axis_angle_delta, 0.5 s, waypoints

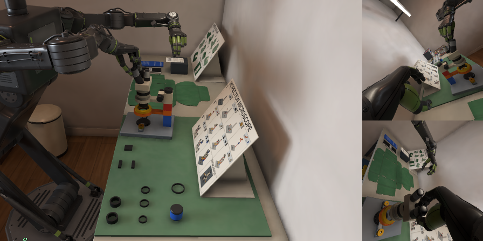R 388 131 296, 40 6 -92, 34 92 21, 22, tips 14 27 124, 24 64 126, 7 65 125, -10 43 56, -22 42 51. L 505 434 276, 19 -47 -86, -32 80 -51, 51, tips 15 -14 124, 24 -80 125, 6 -80 125, -10 -41 66, -21 -39 59. Base. Camera 735 -935 778, -11 83 -54, 98 17 6

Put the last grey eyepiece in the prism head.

right position: 0.2 0.0 -0.5; gripper: 0.8; thumb: 0.1 0.5 -0.1; index: -0.1 -0.3 0.0; middle: 0.0 -0.3 -0.1; ring: 0.0 -0.1 0.0; little: 0.0 0.0 0.0
left position: 0.0 0.0 0.0; gripper: 5.1; thumb: 0.0 0.0 0.0; index: 0.0 0.0 0.0; middle: 0.0 0.0 0.0; ring: 0.0 0.0 0.0; little: 0.1 0.0 0.0
base: 0.0 0.0 0.0
